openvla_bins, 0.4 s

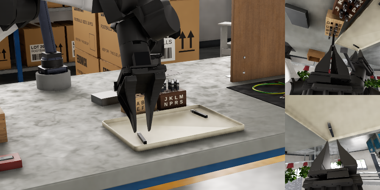R -2 59 911, 16 93 -33, 97 -8 23, 25. L -10 -67 1096, -34 94 -3, 61 20 -77, 5. Camera 330, -3 -97 -26

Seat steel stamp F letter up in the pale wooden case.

128 128 128 128 128 128 84 128 136 130 128 128 128 0
